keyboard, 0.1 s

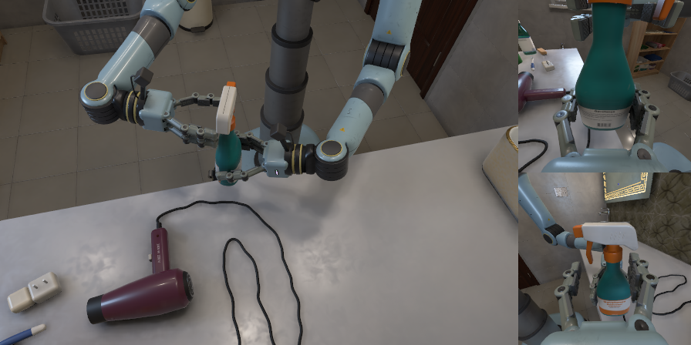R -60 555 494, 99 6 -11, -12 4 -99, 76. L -56 659 479, -97 19 14, 14 -1 99, 79. Camera 797, 3 83 56, 100 -3 0

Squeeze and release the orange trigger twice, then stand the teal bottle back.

R> a14 r1 w2 z28 L> d5 f1 s7 q2 x3
